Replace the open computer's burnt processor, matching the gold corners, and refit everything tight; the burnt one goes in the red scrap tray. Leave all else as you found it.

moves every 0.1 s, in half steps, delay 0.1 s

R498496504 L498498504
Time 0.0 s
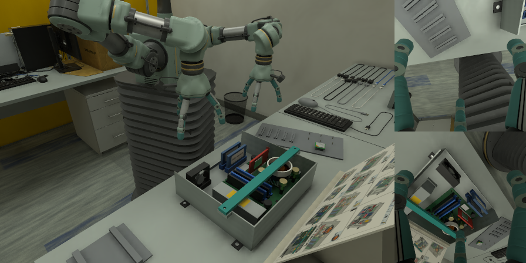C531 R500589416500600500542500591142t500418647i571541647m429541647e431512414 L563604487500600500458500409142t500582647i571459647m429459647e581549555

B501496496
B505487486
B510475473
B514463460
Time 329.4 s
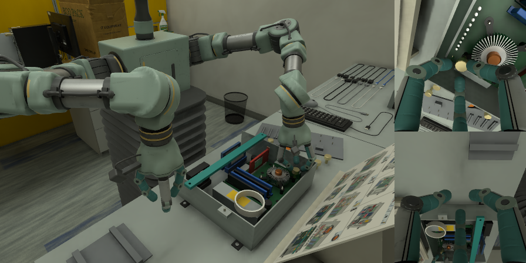C531 R485599350500600500474500596032t500476647i521512647m479512647e414538358 L579623410521598496406519473027t500519645i520488647m482489646e575540478

L537456533481384513500t500502501
L546482537478366514500i498501500
L550494539480358515500i498501500
L548498538482356514500
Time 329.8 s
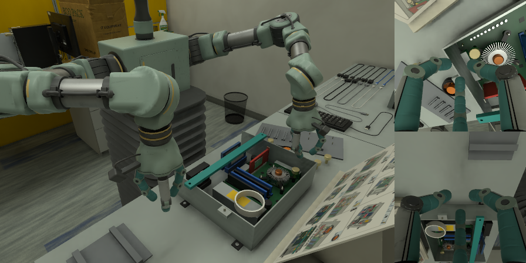C531 R484598350500600500474500596032t500476647i521512647m479512647e414538358 L585614415516599497438508422028t500521646i521488647m481489647e578538485

L548498538483356512500
L546498537486356511500
L548496538488356512500t500501500
L548498538490354511500
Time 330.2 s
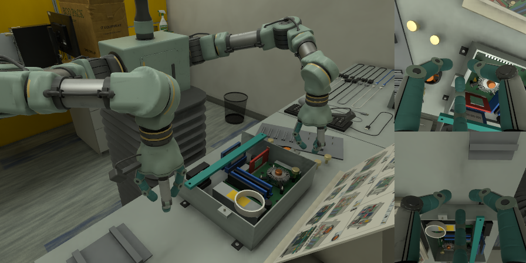C531 R485599350500600500474500596032t500476647i521512647m479512647e414538358 L593614421510599498519496402027t500521646i519489647m481489647e582541492

L548498538492354512500
L549506537495354511500
L547516536496358509500
L535550530498390508500
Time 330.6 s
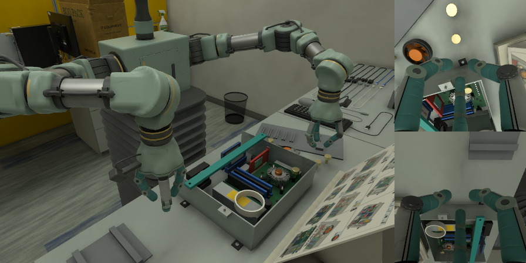C531 R485599350500600500474500596032t500476647i521512647m479512647e414538358 L602615427504600499587496452028t500522646i519489647m481489647e584545496

L522578519500430504500
L508586511501466503500
L502570505
L499540502
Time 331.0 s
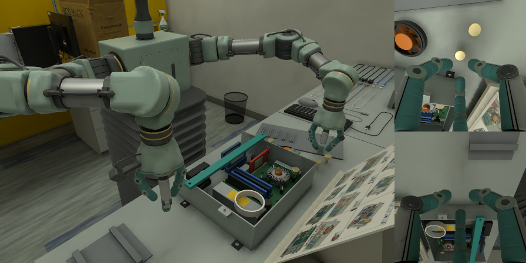C531 R485598350500600500474500596032t500476647i521512647m479512647e414538358 L607626431500600500600500501028t500522646i519489647m481489647e586553498

L499518502
hold
hold
hold
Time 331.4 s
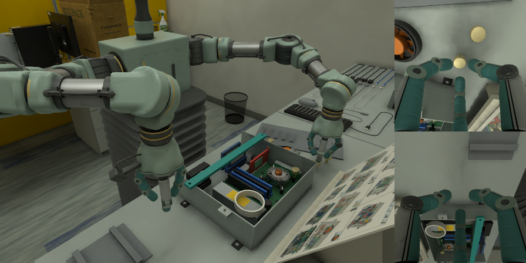C531 R485598350500600500474500596032t500476647i521512647m479512647e414538358 L607631431500600500600500503028t500522646i519489647m481489647e586557497

L496512503498500499500t500501500i501499500m498499500
L496524503
L497534505
L498530504
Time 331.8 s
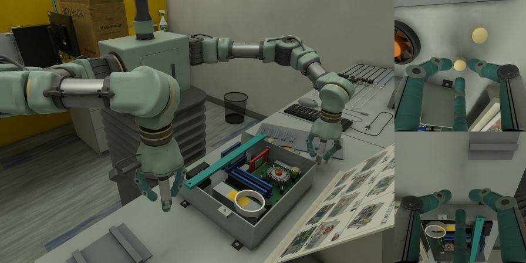C531 R485599350500600500474500596032t500476647i521512647m479512647e414538358 L607634431500600500600500503030t500523646i520488647m480488647e586558497

L498520504
hold
hold
hold
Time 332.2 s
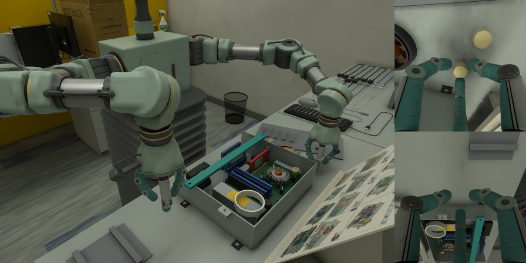C531 R485599350500600500474500596032t500476647i521512647m479512647e414538358 L607638431500600500600500503031t500523646i520488647m479488647e586561497

Lt500496500i496502500m504503500
Li495503500m505503500
Lt500496500
Lt500496501i495503500m505503500
Lt500495500i495503499m505503499
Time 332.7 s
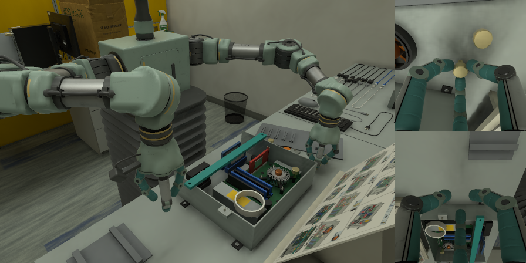C531 R485599350500600500474500596032t500476647i521512647m479512647e414538358 L607638431500600500600500503022t500519647i516491647m484490647e586561497

Lt500497498i495503497m505503497
Lt500491495i487508493m513507493
Lt500486492i481511488m519511488
L499496502t500485492i480511487m520511487
L497484501m520511488
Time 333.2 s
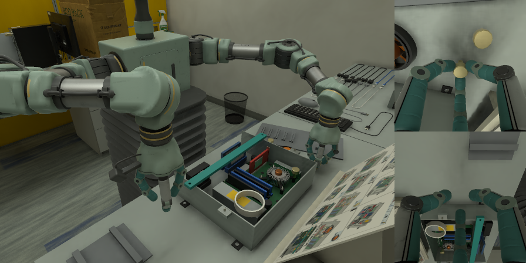C531 R485599350500600500474500596032t500476647i521512647m479512647e414538358 L607638431500600500600500503019t500518646i515492647m485491646e586561497

L497466501m519511488
L497438501i481511488
L498414504
L496388503500498500500
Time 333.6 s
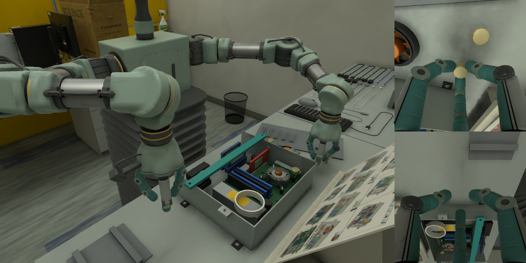C531 R485599350500600500474500596032t500476647i521512647m479512647e414538358 L606633431500600500600500503018t500517646i514492646m485492646e586558498

L487378498500492500500
L458394487500472500500
L424422473500450500500
L395456461499432502500
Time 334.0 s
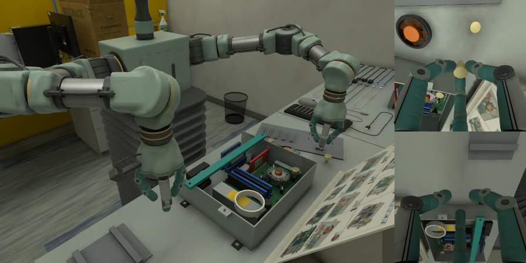C531 R485598351500600500474500596032t500476647i521512647m479512647e414538358 L604615430501600499600499509018t500518646i514492646m485492646e585547499

L381478457499422502500
L376494454499418502500
L374498453501414503500
L374498453500414500500e477504436
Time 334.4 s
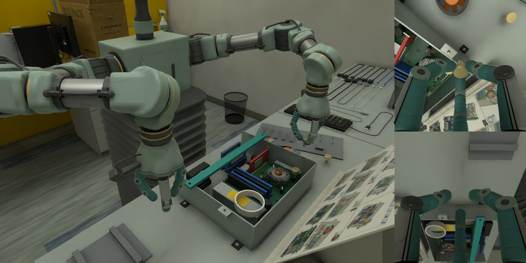C531 R485599350500600500474500596032t500476647i521512647m479512647e414538358 L585609423501600499587500549018t500518646i514492646m485492646e583544494

L374498453499414502500e473508430
L376506454499416502500e472516429
L385520459499420502500e471526431
L416552471499442502500i481510489e480548444
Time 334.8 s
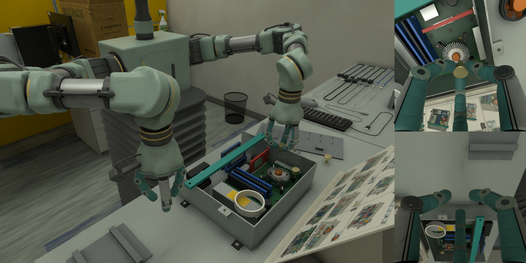C531 R485599350500600500474500596032t500476647i521512647m479512647e414538358 L564610414501600499552500585018t500518646i514492646m485492646e579545484

L454578485500466500500e490562464
L484582497e498562481
L496566503e500548491
L498538504e501528498
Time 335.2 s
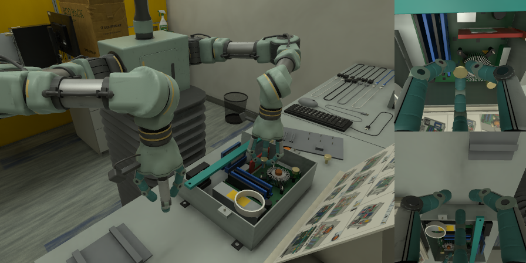C531 R484599350500600500474500596032t500476647i521512647m479512647e414538358 L553619410501600500528500596018t500517646i514492646m485492646e577554476

hold
hold
hold
hold
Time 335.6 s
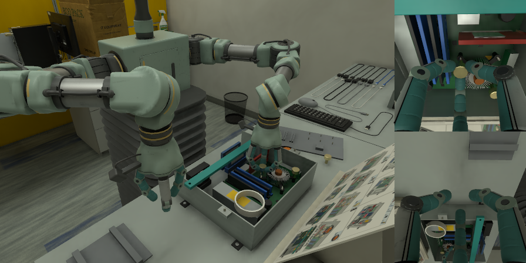C531 R485598350500600500473500596032t500476647i521512647m479512647e414538358 L553626410501600500528500596018t500517646i514492646m485492646e577557476

hold
hold
L503496504
hold
hold
L501498503
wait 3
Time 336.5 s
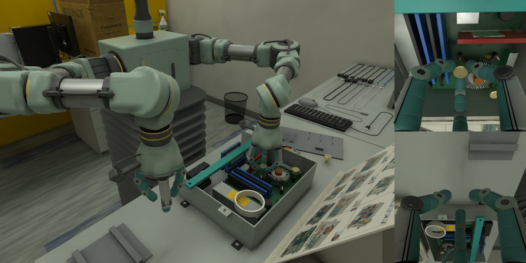C531 R485599350500600500474500596032t500476647i521512647m479512647e414538358 L553626410501600500528500596018t500517646i514492646m485492646e577557476

L496502503
L496508505499500502500
L496514505
L498516504
hold
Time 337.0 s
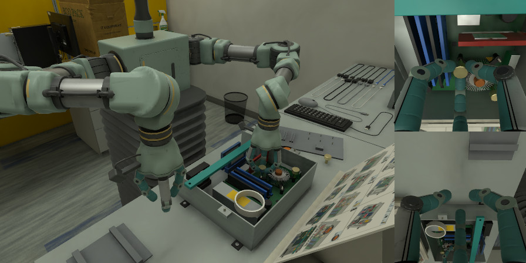C531 R484599350500600500474500596032t500476647i521512647m479512647e414538358 L552628410500600500528500596018t500517646i514492646m485492646e577558476

L501504503
hold
Lt500485493i480509489
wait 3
L499500502502540501500
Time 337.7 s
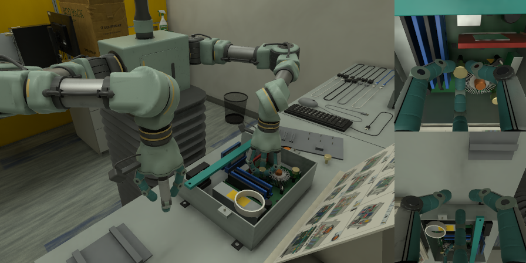C531 R484599350500600500474500596032t500476647i521512647m479512647e414538358 L553629410500600500528500596018t500517646i514492646m485491646e577559476

L501500503503578504500
L501500503503598508500
L502500501506596512500
L502500501505592513500i482512489m520510489
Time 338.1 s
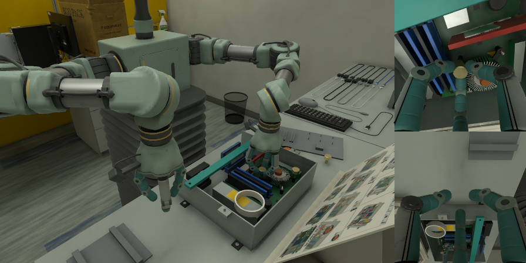C531 R484599350500600500474500596032t500476647i521512647m479512647e414538358 L553629410498600501558500581018t500517646i513490646m485492646e577558475

L502500501505594513500
L502500501498608513500
L501500503495626511500
L501500503490638511500i480512488m519510489
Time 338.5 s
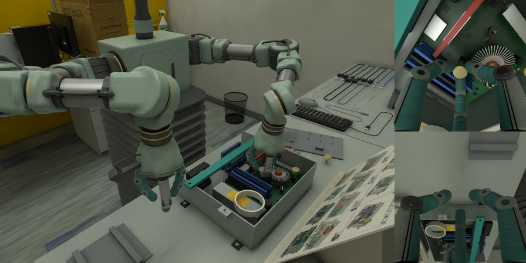C531 R484599350500600500474500596032t500476647i521512647m479512647e414538358 L553629410493600507593504537018t500517646i514491647m485492646e575556473

L499500502489642510500
L499500502489642510500
L498500504489642510500
L498500504489642510500
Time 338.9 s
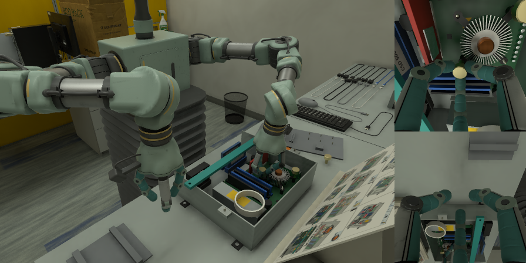C531 R485599350500600500474500596032t500476647i521512647m479512647e414538358 L553629410492599507590510457018t500516645i514490647m485492646e575553473

L498500504489644510500t500487493i481513487m520510488
L498500504490644511500
L498500504490644511500
L498498504489644510500
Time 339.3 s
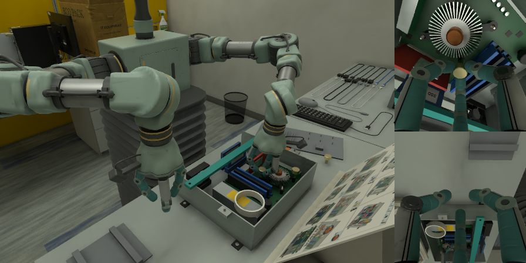C531 R485599350500600500474500596032t500476647i521512647m479512647e414538358 L553629410493599507526509404018t500517645i513490646m484492646e574551472

L498498504489642510500i483513489m522509488
L498498504489642510500
L498498504490642511500
L498498504490642511500
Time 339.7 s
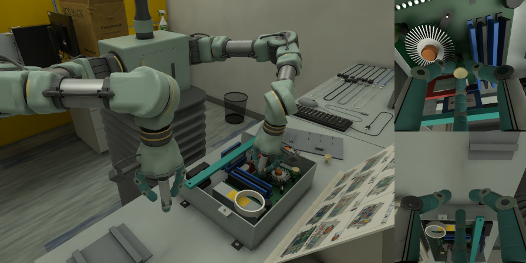C531 R485599350500600500474500596032t500476647i521512647m479512647e414538358 L553629410493600507454503411018t500517645i513491646m484492646e574549472

L498498504490642511500
L498498504489644510500
L498500504488644512500
L498500504490642513500
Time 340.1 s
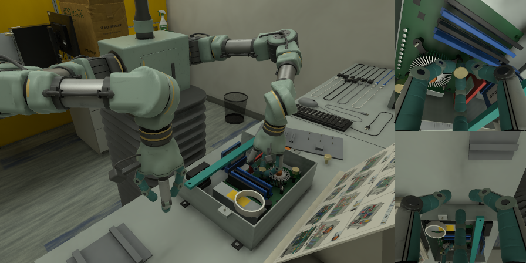C531 R485599350500600500474500596032t500476647i521512647m479512647e414538358 L553629410493600507401494487018t500518646i514492646m485492646e573548471

L498498504490642511500
L498498504490642511500
L498498504490636511500
L500498504492596507500
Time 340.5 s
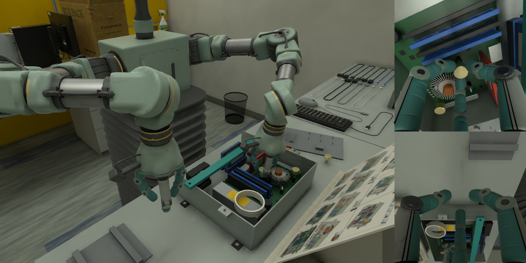C531 R485599350500600500474500596032t500476647i521512647m479512647e414538358 L553629410493599507426490566018t500518646i514492646m485492646e573547471

L500498504496550505500
Lt500485492m520508489
hold
hold
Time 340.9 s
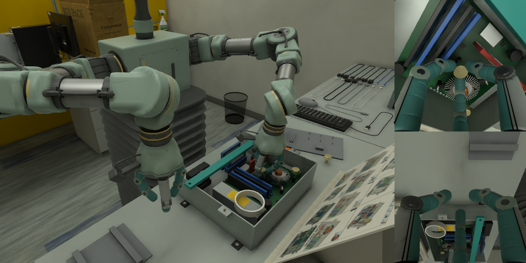C531 R485599350500600500474500596032t500476647i521512647m479512647e414538358 L553629410493600507459491591018t500518646i515493646m486491646e573547471

Lt500488495i485508492m514507493
Lt500496499i495503498m505503498
Lt500501500i500499500m499500500
L498500504t500502500i501499500m498499500
Lt500503500i502499500m497499500
